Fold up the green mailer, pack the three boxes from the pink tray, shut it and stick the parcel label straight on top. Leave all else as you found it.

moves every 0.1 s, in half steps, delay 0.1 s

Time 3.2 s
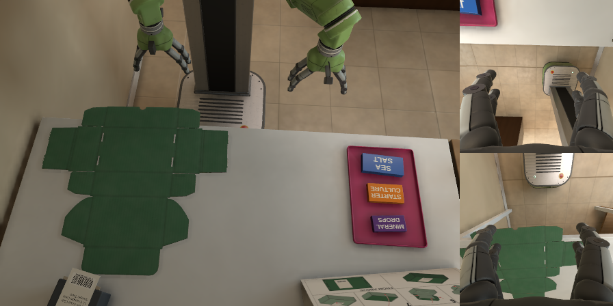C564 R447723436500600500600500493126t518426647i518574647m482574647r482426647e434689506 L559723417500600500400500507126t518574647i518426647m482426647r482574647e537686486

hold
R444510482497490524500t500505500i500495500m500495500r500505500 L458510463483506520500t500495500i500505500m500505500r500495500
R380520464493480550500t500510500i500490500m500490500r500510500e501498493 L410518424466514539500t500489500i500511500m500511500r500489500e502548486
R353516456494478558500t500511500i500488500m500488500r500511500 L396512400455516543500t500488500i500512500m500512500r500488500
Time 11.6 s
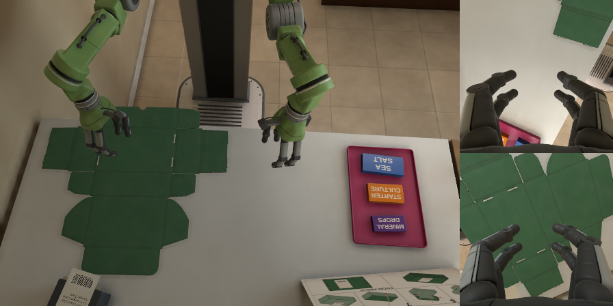C564 R418732376519596478460487409052t518466647i518534647m482534647r482466647e423683464 L528732369478596481473513595066t518541647i518459647m482459647r482541647e534699452

R500550500e498546499 L500550500e500546500
R500548503e500546500 L500548503e500546500
R500540506e500544497 L500540506e500544497
R500526506e498536496 L500526506e501534496
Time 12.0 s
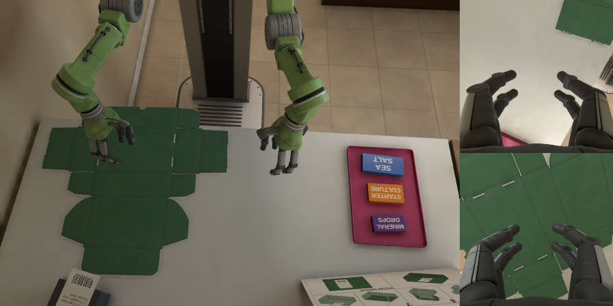C564 R418743375519596478460487409052t518466647i518534647m482534647r482466647e423692464 L528743368478596481473512595066t518541647i518459647m482459647r482541647e534709452

Le501516496
hold
L500498500
hold
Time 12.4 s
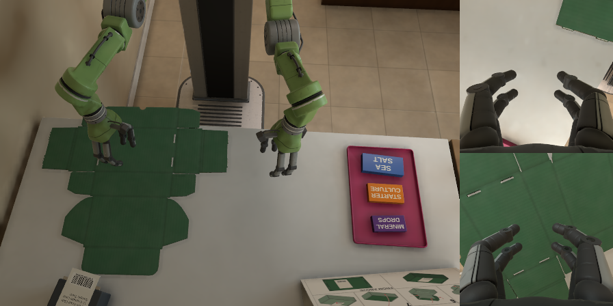C564 R418746375519596478460487409052t518466647i518534647m482534647r482466647e423697464 L528746368478596481473513595066t518541647i518459647m482459647r482541647e534714452

hold
R457500494505510494500 L453500502505490504500
R415502484509522489500 L409502500508480507500
R395504480511528488500 L389502499509474508500
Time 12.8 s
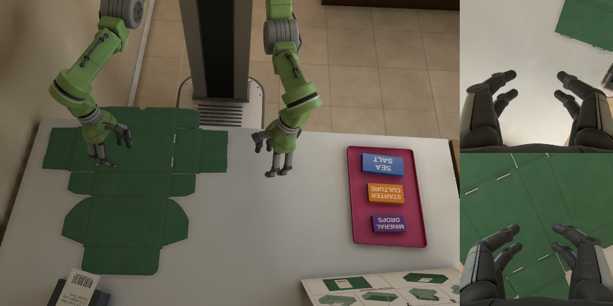C564 R412746374521596480455491411052t518466647i518534647m482534647r482466647e422696462 L521746368477596482468510594066t518541647i518459647m482459647r482541647e533713452

R397506481512528486500 L387502499511474509500
R400504484511526488500 L391502500509476511500
R404506485509526489500e439484451 L395502501508476509500e481494494
R421522481508522491500 L395500501508474509500
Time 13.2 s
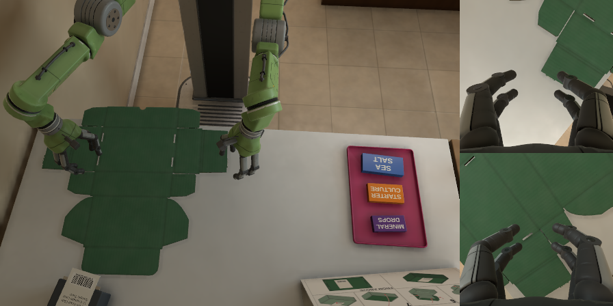C564 R390748370527595484438504422052t518466647i518534647m482534647r482466647e409690452 L497747368474595484450501587066t518541647i518459647m482459647r482541647e525711451

R442538481505516494500 L397504500509476511500
R469536486503510500500 L410522493508480509500
R492526493 L429540490505484507500
R503512500 L461538493502490504500
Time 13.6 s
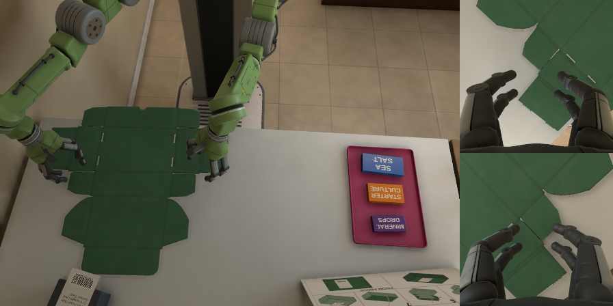C564 R380755367529594485431510429052t518466647i518534647m482534647r482466647e400688443 L476751367471595486436492577066t518541647i518459647m482459647r482541647e517709448

L493526496
L506512500
L504502501
R502498501
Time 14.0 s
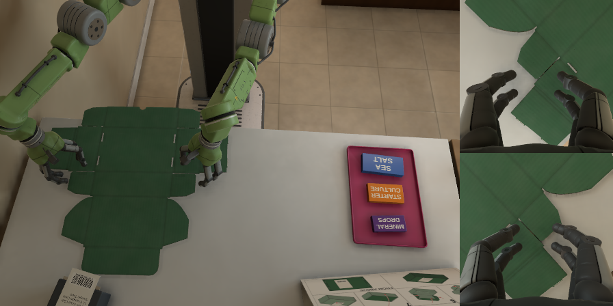C564 R380756367528595485431509429052t518466647i518534647m482534647r482466647e400689444 L473756365471595486434491575066t518541647i518459647m482459647r482541647e515710447

hold
hold
hold
L506498502
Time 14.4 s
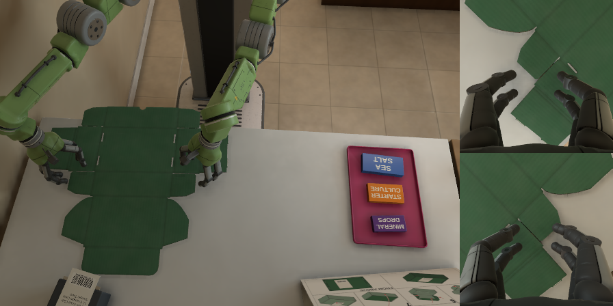C564 R380756366528595485431509429052t518466647i518534647m482534647r482466647e400689443 L472756365471594485434491575066t518541647i518459647m482459647r482541647e515710447

R504496501
hold
hold
hold
R503508505 L502510501502500501500
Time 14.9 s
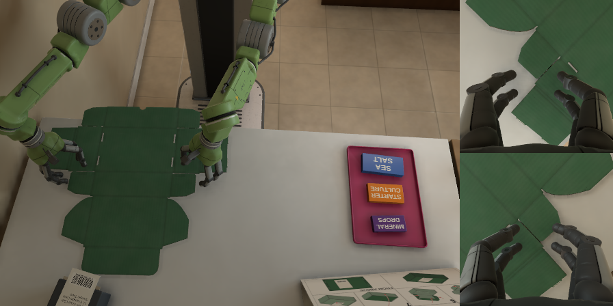C564 R380756366528595485431509429052t518466647i518534647m482534647r482466647e400689443 L473756365471594485434491575066t518541647i518459647m482459647r482541647e515710447

R503518505498500499500 L502518501
R503522505 L502522504
R503518508500500500500 L501520508
R514512520e500504500 L501514520e502520513
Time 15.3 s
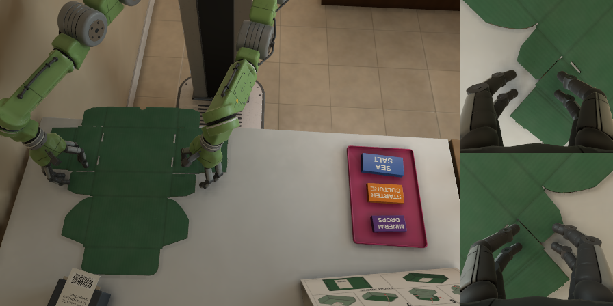C564 R380760367529594484431509429052t518466647i518534647m482534647r482466647e400691444 L473759365470594486434490575066t518541647i518459647m482459647r482541647e515711447

R525506532 L505506531
R535506533 L518506531
R543506524 L531506522
R549506520503502497500m500498500 L543506514m500501501
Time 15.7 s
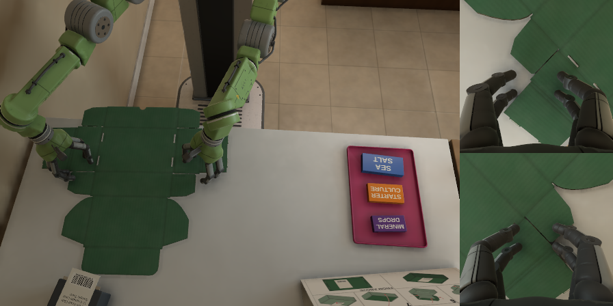C564 R384760371528595483431508428052t518466647i518534647m482536646r482466647e404693449 L474760370470594485434491575066t518541647i518459647m482459646r482541647e516715451

R554506518m500497500 L550506512503502500500
R557506520m500496500 L555506516m500498501
R561506522 L558506519
R564506524m500495501 L562506520m500495501
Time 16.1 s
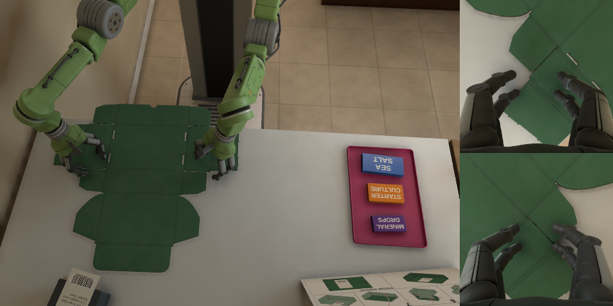C564 R393760374528595483430508429052t518466647i518534647m482537646r482466647e410695454 L483760372471594486435491576066t518541647i518459647m482462646r482541647e521716455

R565506526503502497500 L565506520502502501500
R568506525m500494501 L564506519m500494501
R568506525m500494500 L564506519m500494501
R567506524 L564506519m500494501
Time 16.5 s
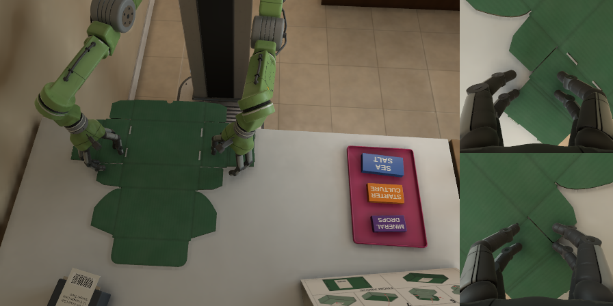C564 R406760379527595483429508430052t518466647i518534647m482536647r482466647e417697461 L496760376470594486436491576066t518541647i518459647m482462646r482541647e526718459

R567506524501502496500m500495500 L565506520503502500500m500494501
R564506524m500496500 L562506520m500494501
R560506523 L559508517m500494501
R557506520m500498500 L556508518
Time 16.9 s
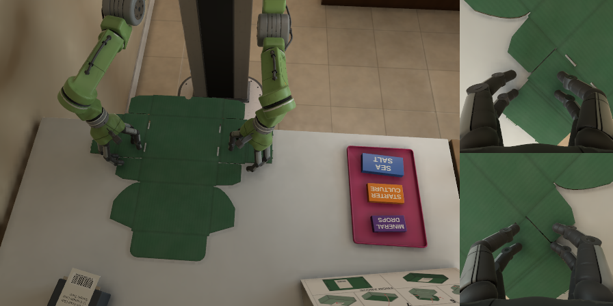C564 R419760383528594482428508431052t518466647i518534647m482533646r482466647e423699468 L509760379470594486437491577066t518541647i518459647m482460647r482541647e530719463

R554506521503502497500 L552508517m500494500
R548504518m500500501 L548508515503502500500
R542504516 L541508514
R526504510 L525506508
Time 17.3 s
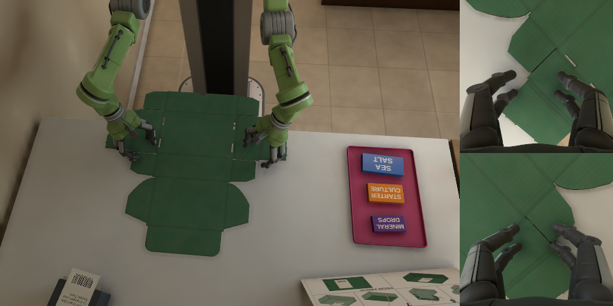C564 R430760387528594482428508432052t518466647i518534647m482532646r482466647e427699473 L520760382470594486437491577066t518541647i518459647m482459647r482541647e532719465

R510506506m500500501 L509506505
R505506504
hold
R503502503m500501500 L500502503500500503500m500497501
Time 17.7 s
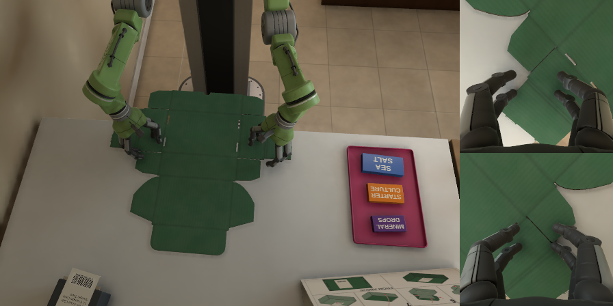C564 R433760388528594482427509432052t518466647i518534647m482533647r482466647e428699475 L523760383470595487438491578066t518541647i518459647m482458646r482541647e533719465

R504484501e498502496 L491474508498506511500
R501464498501500496500e497500495 L475446513493512520500m500498501e504492501
R493456496498498490500e491500492 L460452521485518529500m500502500e503498521
R486466498497496482500e485506490 L450476530481524537500m500504500e501508535
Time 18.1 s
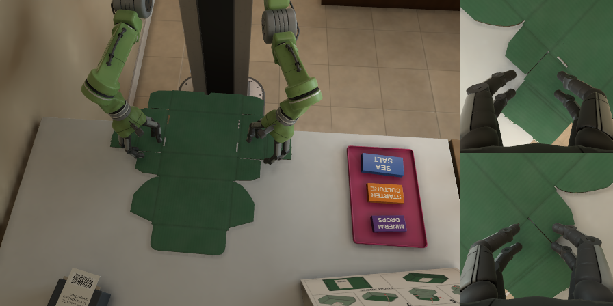C564 R433757387529594483428510432052t518466647i518534647m482534647r482466647e427699474 L520755384463592486442489580066t518541647i518459647m482455647r482541647e534718467

R483478498496496478500e482508487 L444488533481526539500e501514535
R483488498496496478500e488504492 L444492533483526541500e499520531
R483494498499498477500 L444494533481526542500
R483494498499496477500e479508484 L445496532480526541500e500508516
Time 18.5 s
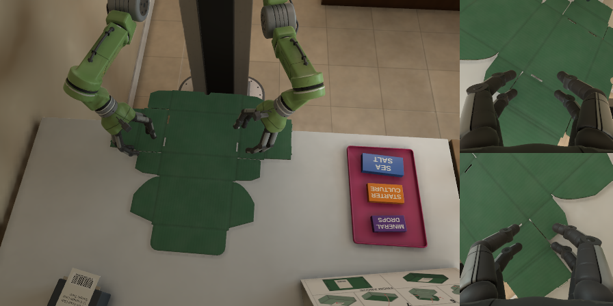C564 R430751386543588481432518429052t518466647i518534647m482534647r482466647e424700472 L508751390437576483461487591066t518541647i518459647m482458647r482541647e534721474

R484496500497496479500 L445496532480526541500m500501499
R484496500496496478500 L444496533480524541500
R484494500496498478500 L440500535481524542500
R484494497497498479500 L436508537483524538500
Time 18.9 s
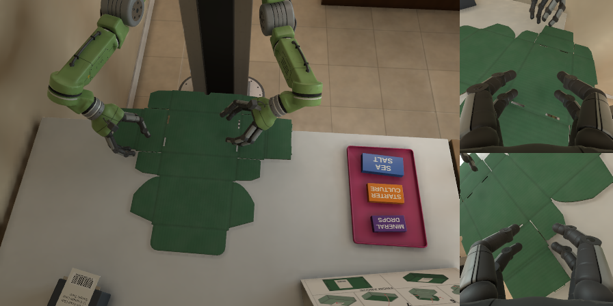C564 R427750386557580481437528427052t518466647i518534647m482534647r482466647e420701470 L495749397415551488482492598066t518541647i518459647m482459647r482541647e533723480

R486498498497496479500 L430530540488518526500
R486498498496496478500 L432550541492510515500
R487500499496498478500 L451544531496504507500
R490502499497498479500 L474528520
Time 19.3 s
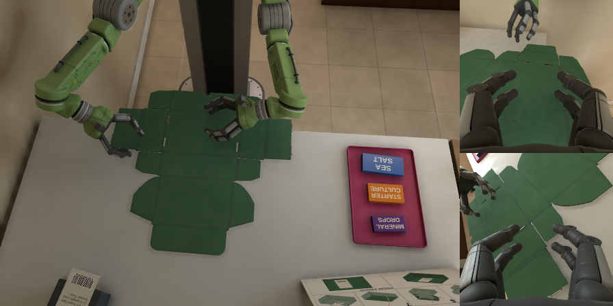C564 R424749385570569481445535425052t518466647i518534647m482534647r482466647e415700466 L480755405405532496496500600066t518541647i518459647m482459646r482541647e531727484

R493504499497496479500 L489518512490502499500
R493504499496496480500 L498514509480506498500
R494506498496498480500 L499508507474508499500
R494508498496498478500 L498506509473510497500
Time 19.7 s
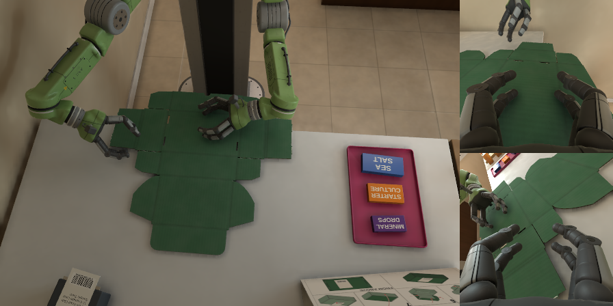C564 R422750384581556481453542422052t518466647i518534647m482534647r482466647e410700462 L476759408405531496499507600066t518541647i518459647m482460646r482541646e531729487

R495508496496496478500 L498506509473510497500m500499501
R495510496497496479500 L498506509473510497500
R495510496497498479500 L498506509473510497500
R497508497496498480500 L498506509472510499500
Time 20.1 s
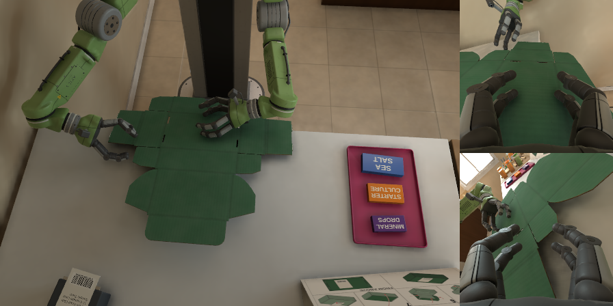C564 R421751383589542482462547420052t518466647i518534647m482534647r482466647e404701457 L476759410405531496505527596066t518541647i518459647m482459647r482541646e530729488

R498504499498498487500 L498506509472510499500
L499506507473510497500
L499506504
L500504503496502499500
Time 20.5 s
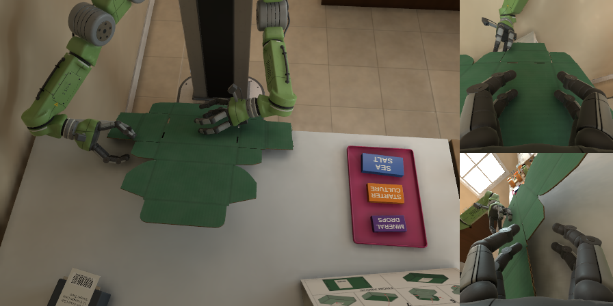C564 R421752383593532483468549419052t518466647i518534647m482534647r482466647e401701453 L475760411405530496511547588066t518541647i518459647m482459647r482541646e530730490

hold
Lr500501501
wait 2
R502500501
R500502500 Lr500502500
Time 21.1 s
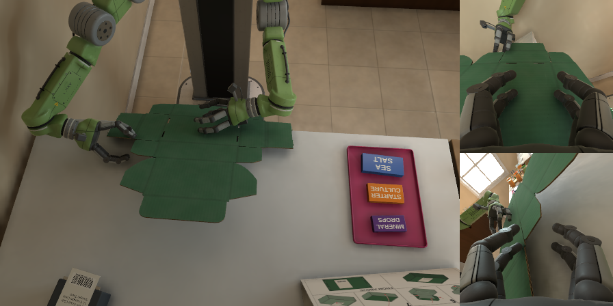C564 R421752383593532482468549419052t518466647i518534647m482534647r482466647e401701453 L475760411405530497512548587066t518541647i518459647m482458647r482540647e530730490

hold
Lm500501499
hold
hold
R527494500503494500500e514508499
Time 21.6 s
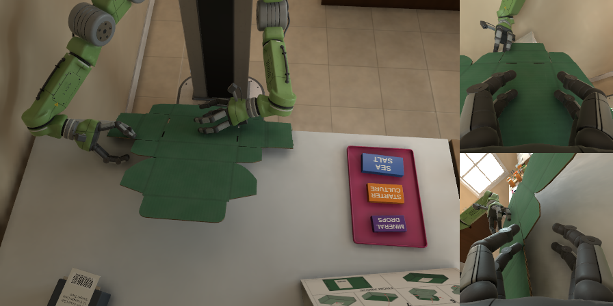C564 R421753383593532482468549419052t518466647i518534647m482534647r482465647e401701453 L475760411405530497512548587066t518541647i518459647m482459646r482540647e530730490

R555490498506488500500e527520497 Lm500501500r500502500e500502500
R566488497506486500500e532524494 Le500498500
R566488497504486498500 Lr500503501
R565490499505486497500 L502504501
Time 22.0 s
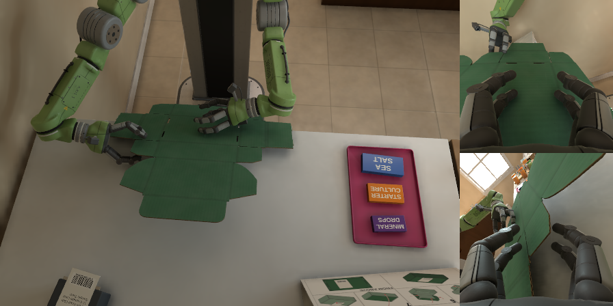C564 R431751382594533491474552418052t518466647i518534647m482534647r482465647e406704452 L475760411405530497512548587066t518541647i518459647m482459646r482541646e530730490

R558490498505486497500 Lm500501501
R544492499504490498500
R525494498500494500500 Lr500503500
R511494502494492500500 L500504500501500498500
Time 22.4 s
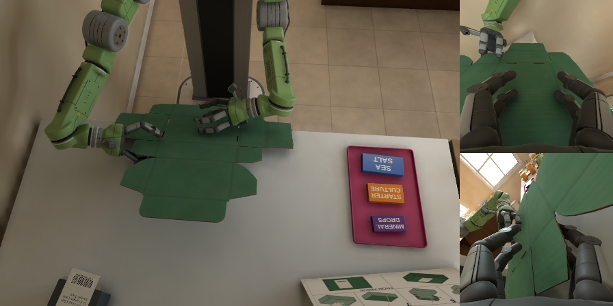C564 R443749382595531500482555418052t518466647i518534647m482534647r482465647e410703448 L475760411405530497512548587066t518541647i518459647m482459647r482541647e530730490

R500492503486488501500 L500504500504500498500
R496494505482486500500 L498504499506498500500
R495494503482486500500 L498504499506498500500
R497502500486490501500 L500506497514496499500
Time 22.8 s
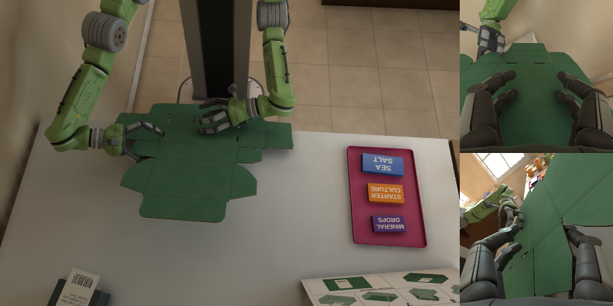C564 R443748382595532505490546412053t518466647i518535647m482534647r482465647e410702446 L475760411405530497511546588066t518541647i518459647m482460647r482541647e530730489

R498510496489494501500 L502508494524492500500
R500516494492496501500 L504510493531490501500
R498514493490494502500i500495499 L507512492533490499500
R498512496486494501500 L508514494531490498500m500499500
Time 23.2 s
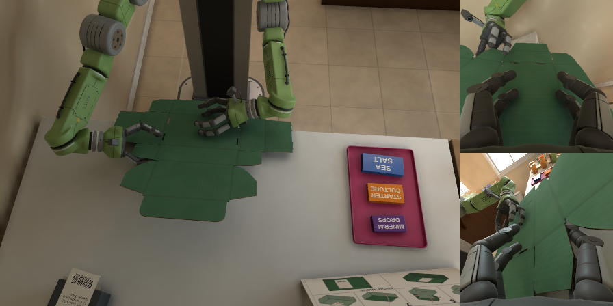C564 R442751382594533508494539408058t518466647i518540647m482534647r482465647e410702444 L475759410404529497507532594066t518541647i518459647m482461647r482543647e530730488

R500508497484492500500i500492499 L510516495531490498500r500499500
R498508499483492501500i500491498 L511518496531490498500m500497499
R499506502483492501500i500489498 L513520498530490497500r500498500
R499506504484494500500i500488498 L513520498530490497500m500496499
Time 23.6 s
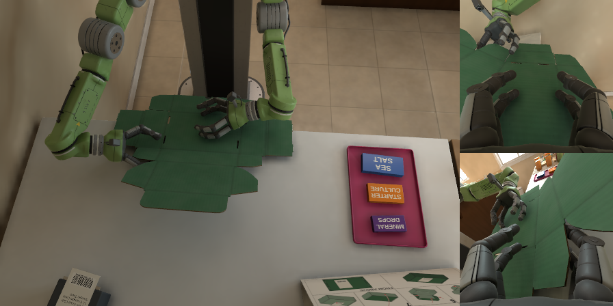C564 R441754381593534510500529404058t518466647i518540647m482534647r482465647e409703441 L475759408404529497502516599066t518541647i518459647m482462647r482543647e530729486

R499504507486496501500i500487498 L513520501530490497500m500495500r500498500
R501504508485498502500i500487498 L513520501527490497500
R501504508487498502500i500487498 L511520502525492496500m500494500r500497500
R502502507492498501500 L510520504520494496500
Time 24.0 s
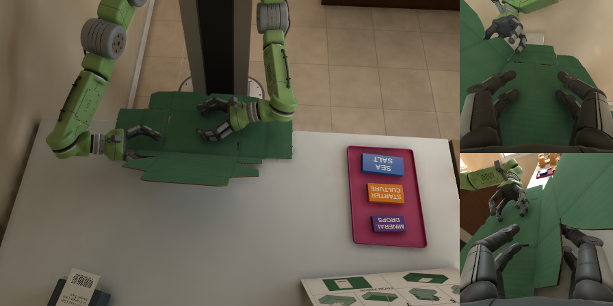C564 R441755383593536510503519402055t518466647i518537647m482534647r482465647e410705443 L475759407404528497497502600066t518541647i518459647m482461646r482543647e531729485

Ri500488497 Lm500494500
Lm500493500r500499500
Ri500489497 Lm500492500
Lr500501500
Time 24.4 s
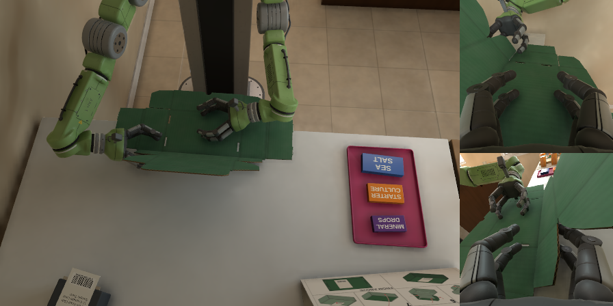C564 R441756383593536510504517402052t518466647i518534646m482534647r482465647e410706444 L476759407404528496496499600066t518541647i518459647m482462646r482540647e531728485

R502498504497500500500i500490498 Lm500491500
R502496515486498501500
R505492528475494502500 Lm500490500
R505492534469490502500
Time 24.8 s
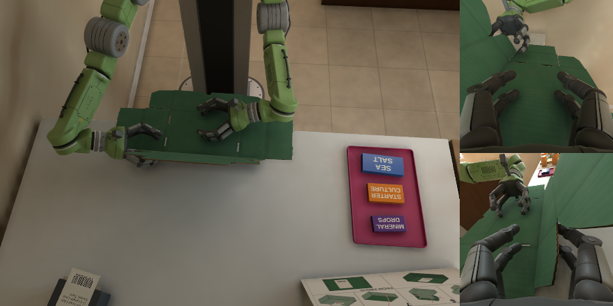C564 R441755385592538508504510401052t518466647i518534646m482534647r482465647e411707446 L476759407404528496496499600066t518541647i518459647m482462646r482541647e531728485

R502496534467488501500i500491499 Lm500489501
R503498532467488498500 Lm500489501
R505498531469486496500 Lm500489500
R511490533473486495500 Lm500488500
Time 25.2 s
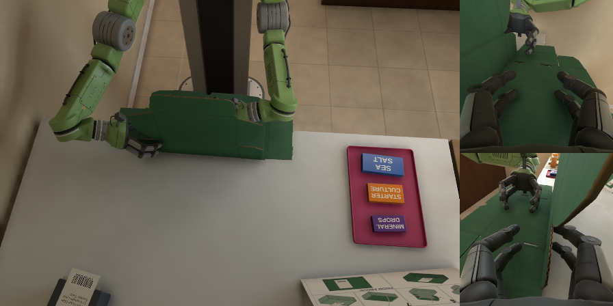C564 R442754391591540506512486402051t518466647i518532646m482534647r482465647e413711456 L476759407404528496496499600066t518541647i518459647m482461647r482541647e531728485

R514482536477486496500i500494499
R514482542477486499500
R514488542477484499500i500496500 Lm500487500
R510494528i500497500
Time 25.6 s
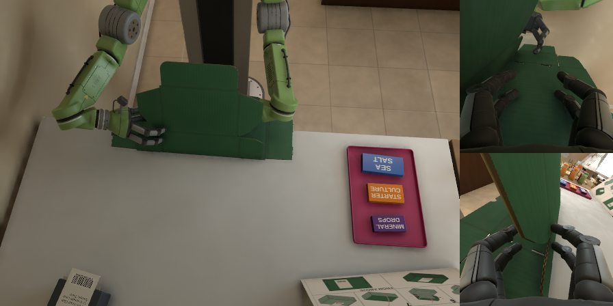C564 R444751399591540507521468408049t518466647i518530646m482535647r482465647e416713463 L476759407404528496496499600066t518541647i518459647m482461647r482541647e531728485

R506498508497496497500i500498500 Lm500487500
Ri500497500 Lm500487500
R504504498500498500500i500498500m500496500 Li500499500
hold
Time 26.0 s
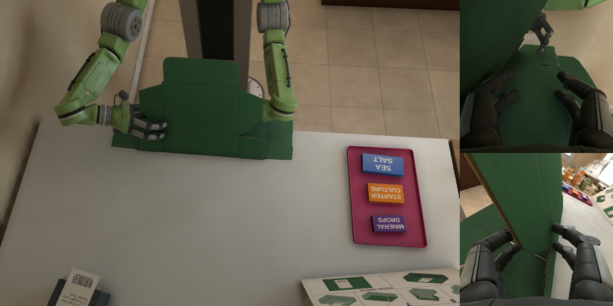C564 R444750402592539508524464410050t518466647i518532647m482537647r482465647e417713466 L476759407404528496496499600066t518541647i518460647m482460647r482541647e531728485

Rm500495499
Ri500499499
Rm500495499 Lm500486500
Rm500494499
R501504496504500501500i500499500
R496514475517508502500i500500501 Li500498500
R490524451529516504500m500494500
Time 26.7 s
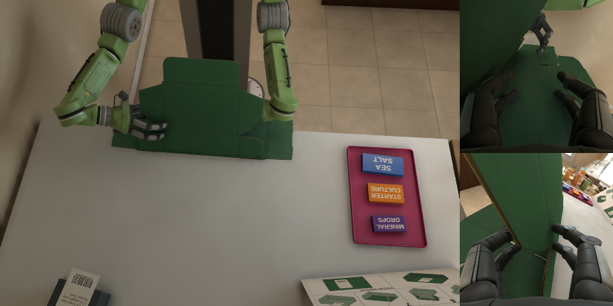C564 R444750401592539509524465409051t518466647i518532646m482536646r482465647e417713465 L476759408404528496496499600066t518541647i518459647m482460647r482541647e531728485

R489522445534518503500i500502501m500494500 Li500499500m500486499
R494514452536518505500m500495500 Li500501500
R497506460537518506500i500501500 Li500501500
R499502465539516505500m500499500
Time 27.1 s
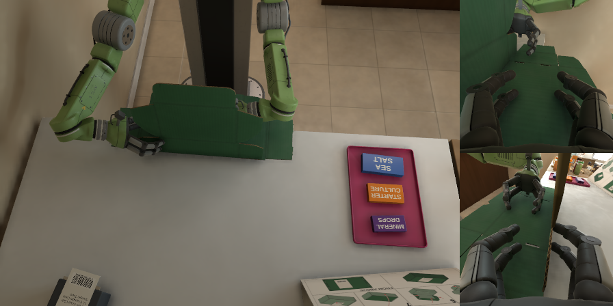C564 R442754391592539508513489401053t518466647i518535647m482531646r482465647e413711456 L476759407404528496496499600067t518541647i518458647m482460646r482541647e531728485

R502504464537514500500i500499499m500503500
R503510466535514499500m500504500 Lm500485500
R505514467537514498500
R504514471535514499500
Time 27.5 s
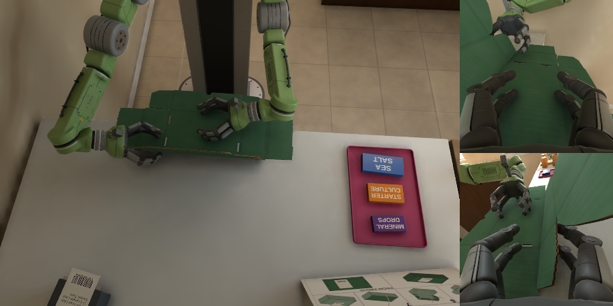C564 R442756384593536509503517401053t518466647i518535646m482533646r482465647e410706446 L476759407404528496496499600067t518541647i518459647m482460646r482541647e531728485

R502508483521510500500
R502504494507504501500 Lm500484500
Lm500484499
Lm500483499
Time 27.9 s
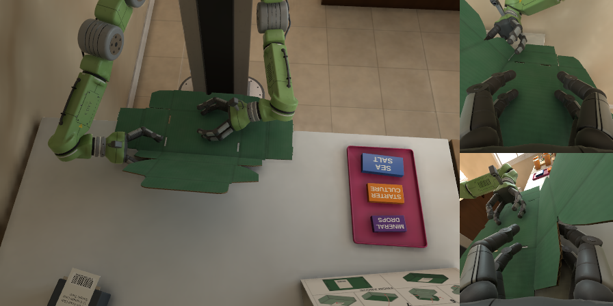C564 R442757381594533509498530405053t518466647i518534646m482534646r482465647e409703440 L476759407404529496496499600067t518541647i518459647m482460647r482541647e531728485

hold
hold
R504502495
hold
hold
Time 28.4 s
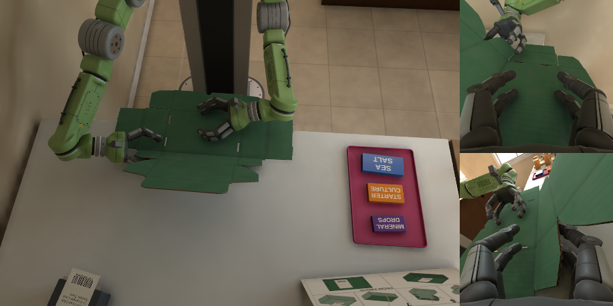C564 R442757381594534509498530405053t518466647i518534646m482534646r482465647e409703440 L476759407404528496496499600067t518541647i518459647m482460646r482541647e531728485

R503500497
Lm500483499
hold
R479502500495508503500 L511500496505502491500t500505500i500495500m500476498r500506500
R437504505486522509500e487538563 L519466485499510486500t500506500i500494500m500474498
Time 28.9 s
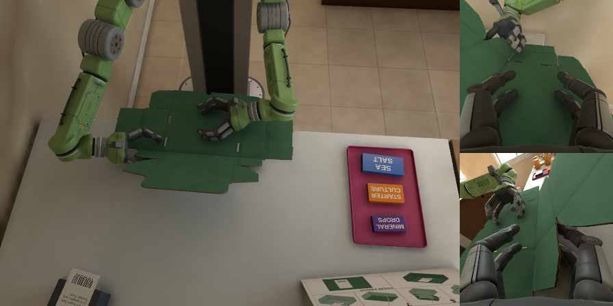C564 R442757381594534508497529404053t518466647i518534646m482534646r482465647e409703440 L476759408404529497496499600067t518541647i518459647m482459646r482541647e531728485

R409502516480534514500 L521444473489520479500i500494500m500479497
R404494530480538514500 L516450469477530472500m500504501r500503500
R425484546474528512500m500502501 L514470469471536469500m500515502
R457478558462508509500 L515478468468540469500m500516502
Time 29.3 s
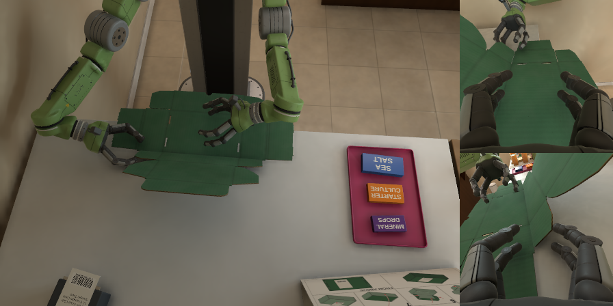C564 R423757384588542480472514405053t518466647i518534646m482534646r482465647e407712458 L480751402411545508514510598078t518547647i518453647m482438645r482547647e531724476

R487474558455492506500m500501500 L516480466468540469500m500510501
R503468551452486503500 L515480465467538468500m500505500
R513462543451486502500m500499500 L516482466468538467500
R515458540451488502500 L514480469468538467500
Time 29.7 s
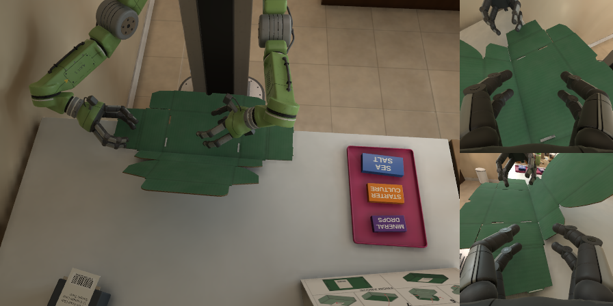C564 R420751395587539470476481405053t518466647i518534646m482535647r482465647e412717473 L483747395428567518546526585079t518547647i518453647m482452647r482548647e530717461

R515456540451488502500 L514480469467538468500
R515456540449486503500 L512480471468538469500
R513468530460488503500 L512480471468538469500
R508484515482494500500 L512482471467538468500
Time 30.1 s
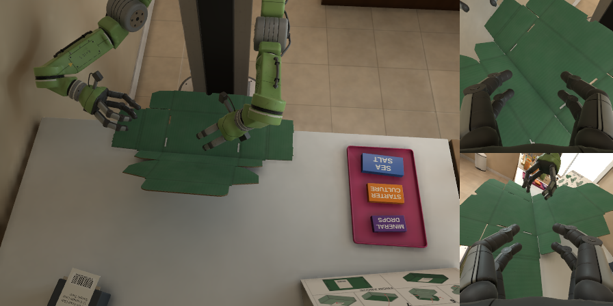C564 R423741403588530464484447417053t518466647i518534646m482534647r482465647e418719483 L487744387451585518574530560079t518547647i518453647m482452647r482548647e526711451

L514484469467540468500
L514482469467540468500
L514482472468538469500
L512482474467538471500
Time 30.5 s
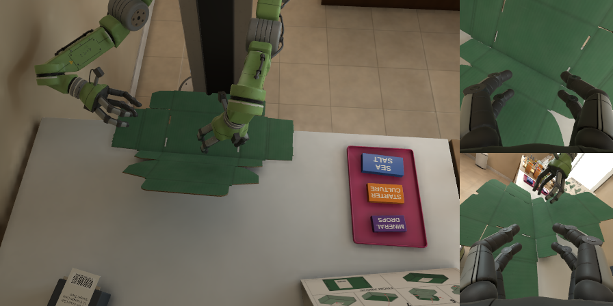C564 R424740403589528464485444419053t518466647i518534646m482534647r482465647e418719484 L490741380476597506594522528079t518547647i518453647m482452647r482548647e521708447

L512482474465538470500
L515482474467538468500
L512486481476530476500
L505494491486514488500
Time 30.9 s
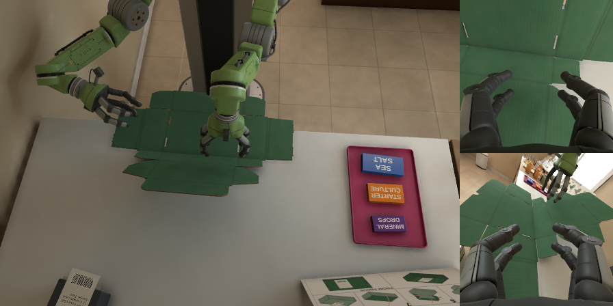C564 R424740404589528464485444419053t518466647i518534646m482534647r482465647e418719484 L493737373496599486600503497079t518547647i518453647m482452647r482548647e516712446

L503498500
Le505464515
hold
hold
hold
